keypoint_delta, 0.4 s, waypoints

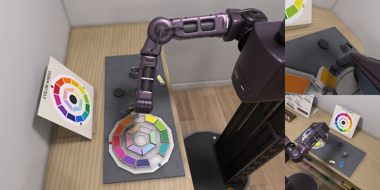R -40 820 519, 0 100 1, -20 -1 98, 27, tips 13 18 104, 20 58 106, 5 58 105, -8 35 47, -18 35 43. Base. Camera 893, -1 81 59, 100 2 0

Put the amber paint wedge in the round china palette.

R510518476493500514507500486t502514496i499491498m500494498r500499501l500500500 B500501500
